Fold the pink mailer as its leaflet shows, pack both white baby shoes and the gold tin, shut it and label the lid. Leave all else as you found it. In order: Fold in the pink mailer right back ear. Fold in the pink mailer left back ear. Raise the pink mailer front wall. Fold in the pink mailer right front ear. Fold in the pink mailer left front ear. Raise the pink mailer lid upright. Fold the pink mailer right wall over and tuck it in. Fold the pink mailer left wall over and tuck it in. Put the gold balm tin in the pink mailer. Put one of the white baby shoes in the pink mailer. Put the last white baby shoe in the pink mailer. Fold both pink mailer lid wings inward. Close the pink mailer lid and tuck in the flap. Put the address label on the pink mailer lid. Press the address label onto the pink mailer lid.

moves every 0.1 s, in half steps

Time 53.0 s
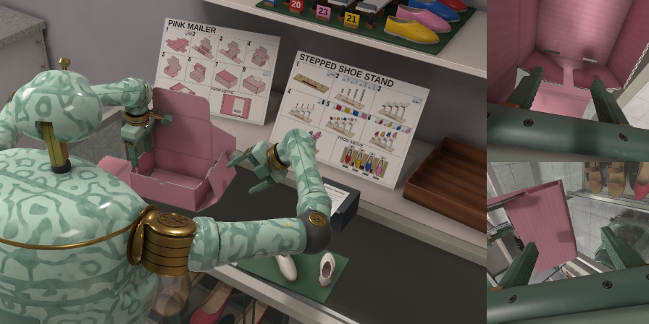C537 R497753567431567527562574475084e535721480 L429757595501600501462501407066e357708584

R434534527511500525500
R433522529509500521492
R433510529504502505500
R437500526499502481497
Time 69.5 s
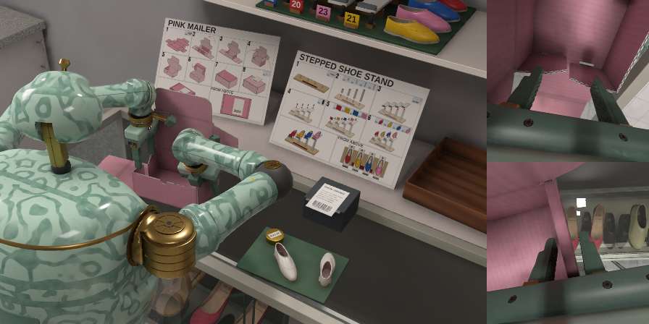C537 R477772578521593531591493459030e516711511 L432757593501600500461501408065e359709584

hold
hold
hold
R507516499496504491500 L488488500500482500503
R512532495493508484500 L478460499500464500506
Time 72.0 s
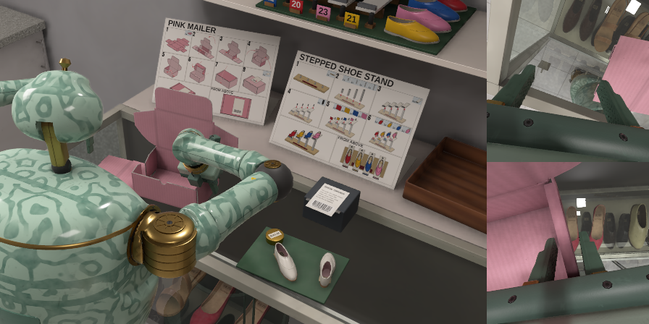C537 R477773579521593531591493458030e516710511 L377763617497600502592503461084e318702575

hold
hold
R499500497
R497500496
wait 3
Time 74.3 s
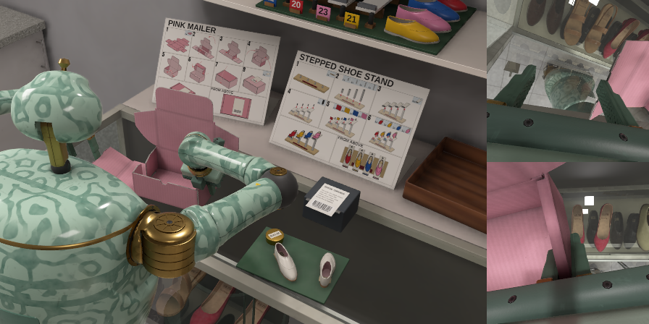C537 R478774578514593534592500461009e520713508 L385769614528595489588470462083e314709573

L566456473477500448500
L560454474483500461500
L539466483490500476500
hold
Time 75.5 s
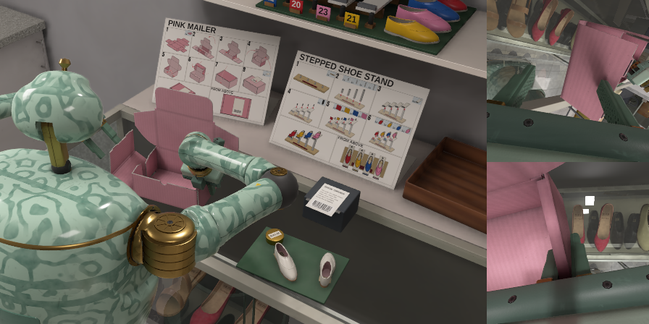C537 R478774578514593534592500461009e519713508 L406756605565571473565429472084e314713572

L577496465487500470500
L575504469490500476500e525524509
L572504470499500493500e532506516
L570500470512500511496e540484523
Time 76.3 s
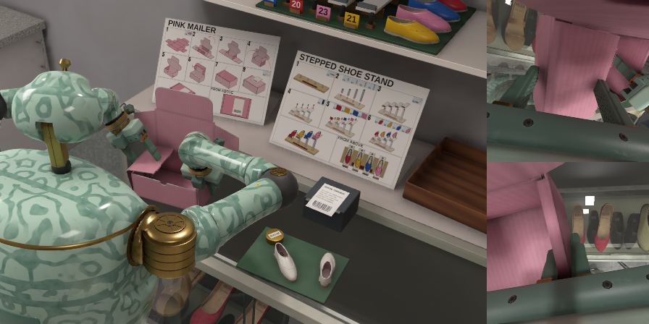C537 R478774578514593534592500461009e519713508 L435758592555583487574445462075e334707581

L527512497531494531500
hold
hold
hold
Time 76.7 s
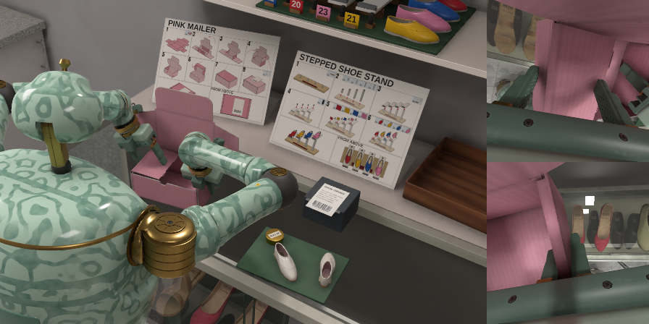C537 R478774578514593534592500461009e520713508 L438759592543590500582461458075e342701583

hold
L503514504515496513492
L502526508531490527500
L502526508533490528500
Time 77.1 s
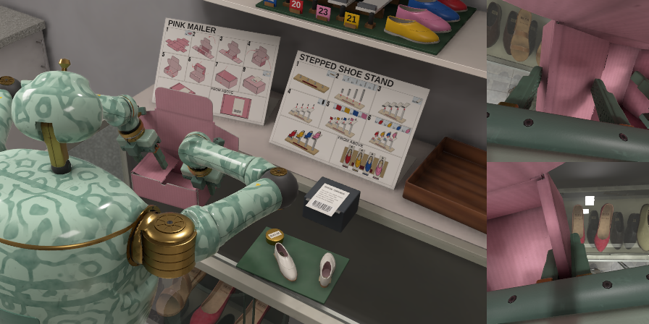C537 R478774578514593534592500461009e519713508 L438763593532594514587477457067e348699583

L500522509527492522494
L495516509522492517500
L495514509517494514494
L493514508513494514500
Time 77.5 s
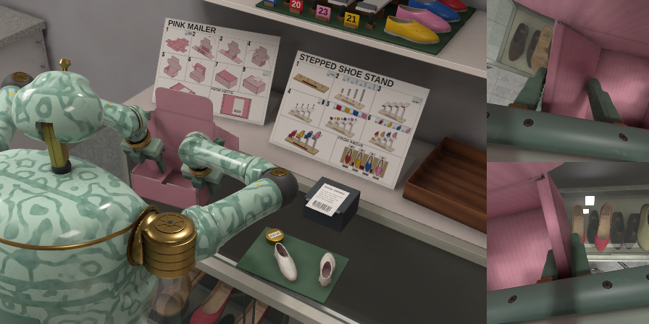C537 R478774578514593534592500461009e519713508 L437766594519594530591494460055e356695583

L494514506511494513494
L493512505511494513495
L490510506511494513496
L487510507508494514500
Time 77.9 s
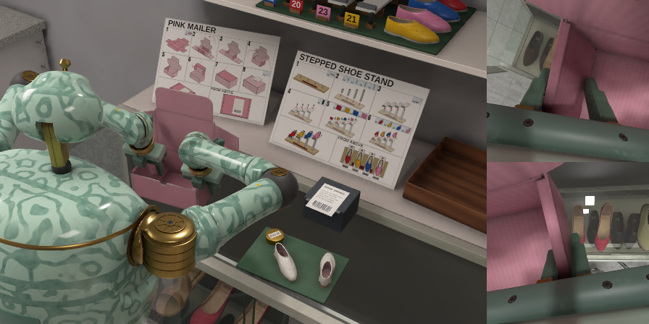C537 R478774578514593534592500461009e519713508 L436768596509592538593506464046e362694583

L487510507506494515497
L484506507503496511500
L484500507503498504483
L485496506
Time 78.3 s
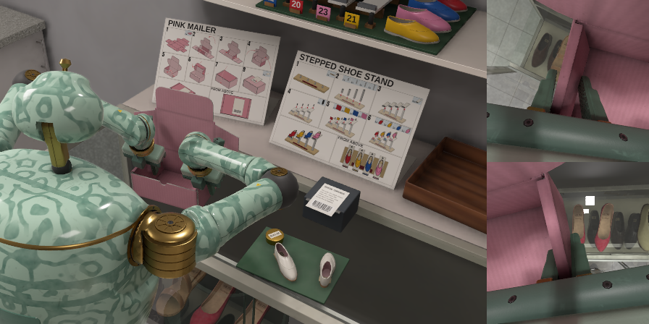C537 R477774578514593535592501461009e519713508 L433769597503592540593511466031e364693583

L488500505501498503490
L493500505502498505490
L493504505502498505490
L495504504502498505490
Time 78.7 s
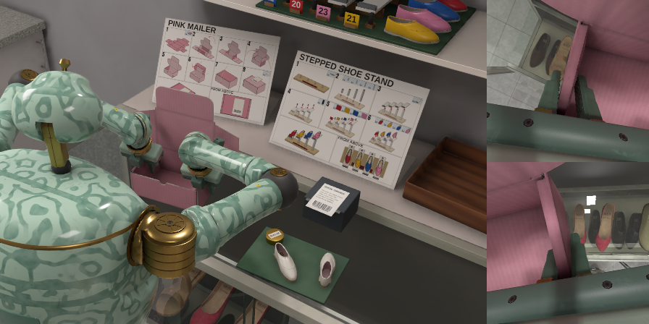C537 R477774578513593535592501462009e520713508 L432768597506592539594508466020e362693583

L495506504502498508490
L496512503
L497520501
L500524500
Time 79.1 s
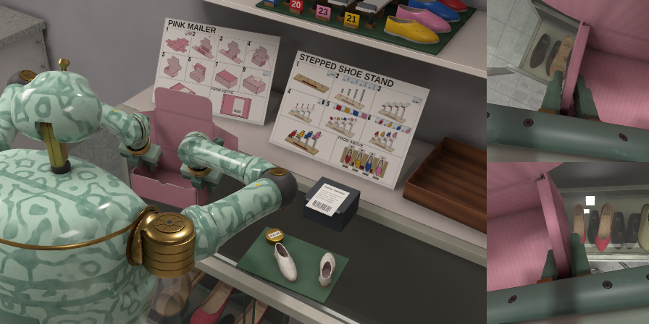C537 R477774578514593535592501461009e519713508 L432769597506592540593509465016e361693583

L500530500501496507493
hold
L500530500501496510500
hold
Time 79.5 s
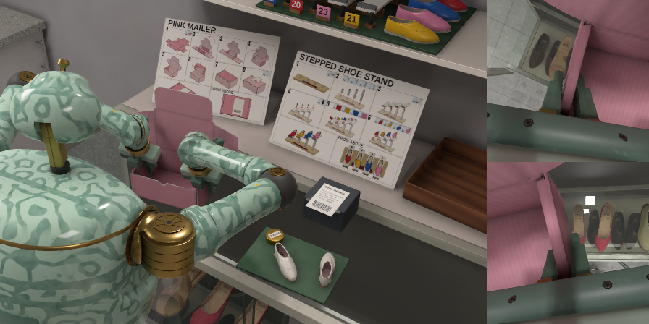C537 R477774578514593534592500461009e519713508 L432769597507592539593508465015e361694583

hold
L494526499505492516510
L488528500506488522504
L490528501507490520500
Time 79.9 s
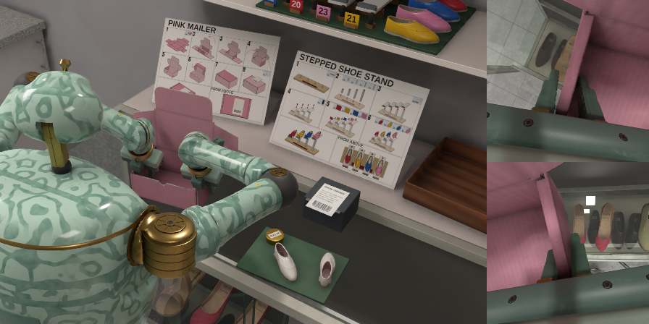C537 R477774578514593535592501461009e519713508 L431773597499591541594515468023e364694583

L491514504507494513495
L492520502
L492528502
L492532502
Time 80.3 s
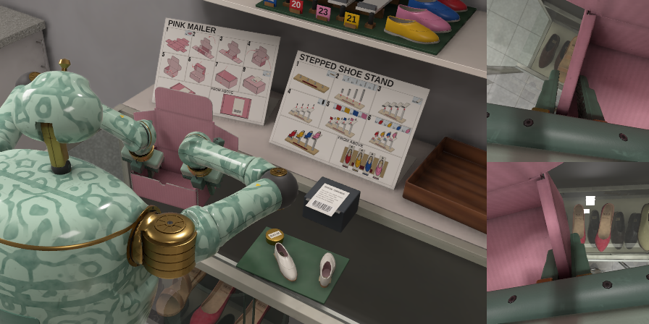C537 R477774578514593535592501461009e519713508 L431773597498591542593517468024e366694582

L492534502503496506510
L492534502503496506504
L495532502503498502496
L499538502505500496500
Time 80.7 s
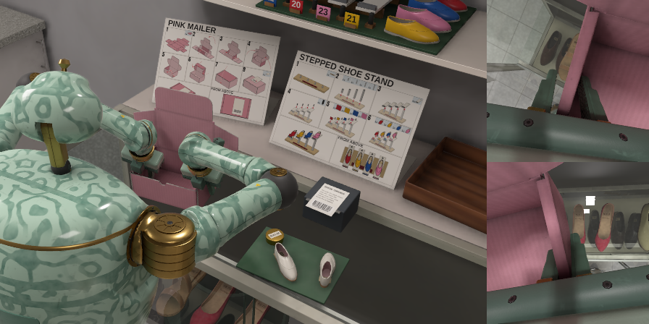C537 R477774578514593535592501461009e519713508 L430774597496592540593517469030e366695582

L501542503504502493500
L501536503
L501524503506500497500
L506506501503504490500
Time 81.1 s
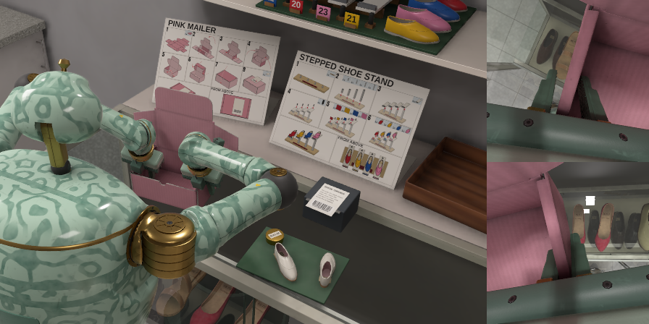C537 R477774578514593535592501461009e519713508 L431774597499592538594515468030e365695583

L511488497501508482500
L509486500503506486500
L503490502
hold
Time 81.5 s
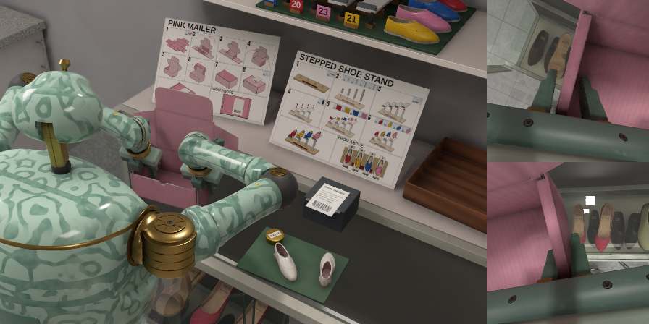C537 R477774578514593535592501461009e520713508 L432772596507592538593507465030e361695583

hold
L500500500501500498500
hold
R498506499500500500519 L496506503503498504500
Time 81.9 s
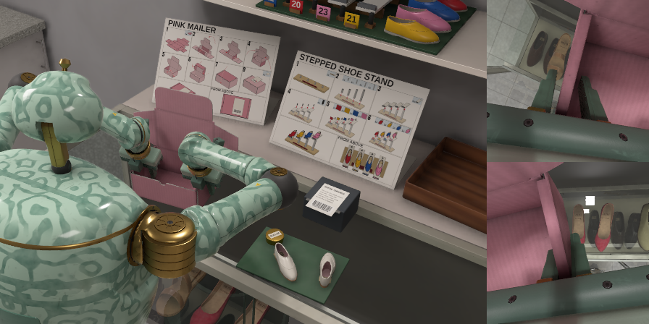C537 R477774578514593534592501461009e519713508 L432772596507592538593507465030e361695583

L490514506506494515500
L489524508506494515500
R500506500 L493534505
L494542503501498503500
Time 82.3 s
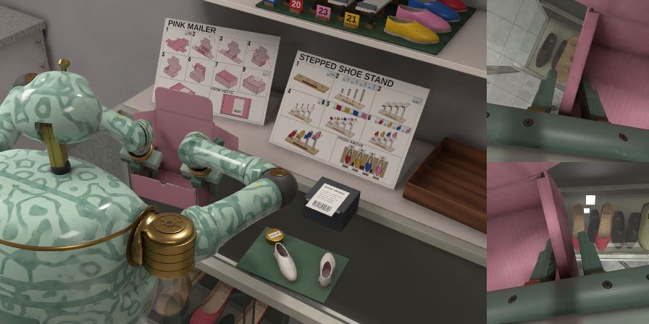C537 R477774578513593534592501461028e519713508 L430774597500591540594514468030e364695583

L495546504
hold
L497536505
L496528507
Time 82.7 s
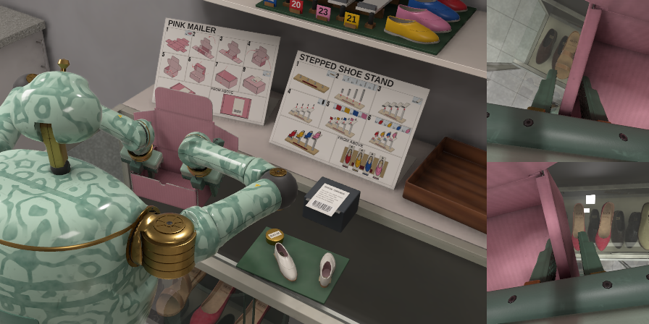C537 R477774578513593534592501461028e519713508 L430774596499593538593514467030e364696583

R501506503 L498522508
L498518508509500500500
hold
hold
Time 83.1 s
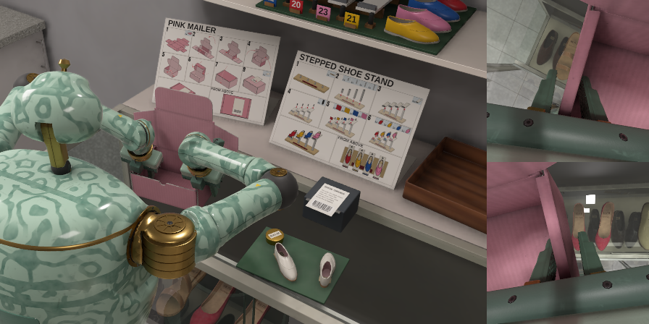C537 R477774578513593534592501461028e519713508 L430774597499592539593515467030e364695583

hold
R502506501501500498480 L499506506506498501494e508492498
R502506501501498498500 L499492506507498504479
L503488504
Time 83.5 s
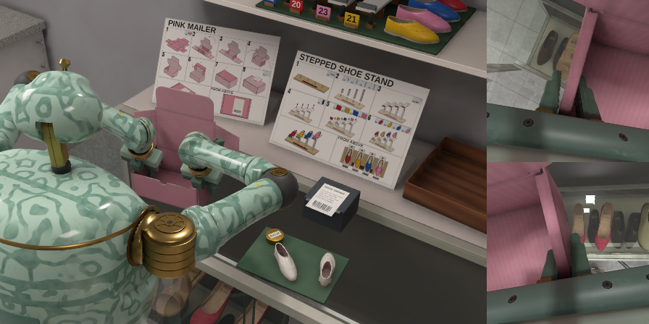C537 R477774578513593534593501462010e520713508 L431772596499592539593515467018e365693582

L503494504
hold
R500508500499502497497
hold
hold
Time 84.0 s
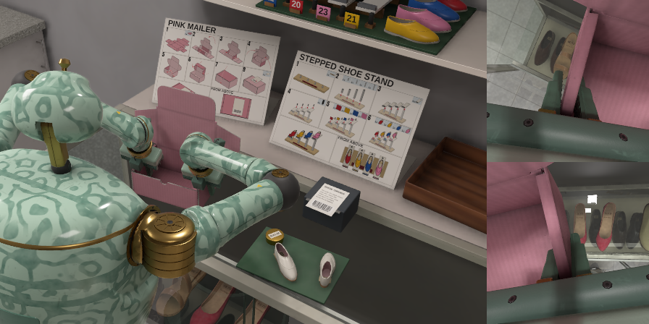C537 R477774578512593535593502463009e520714507 L431771596502592538593513466015e364693583

L499514506508492509500
L499526506510492510500
L497532505511490513500
L497532505511490518500
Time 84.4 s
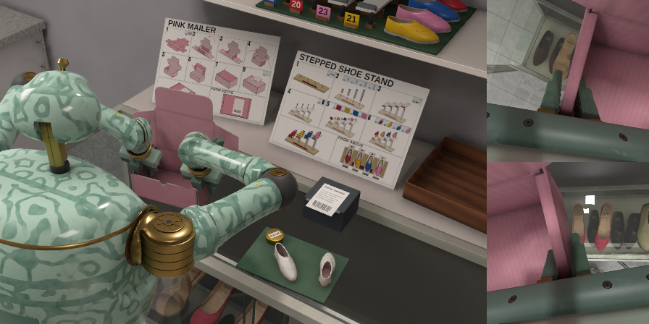C537 R477774578514593534593500462009e520713507 L431773597503592538593512466017e363694583

L494532506511490518500
L492534507511490518510
L489536508
hold
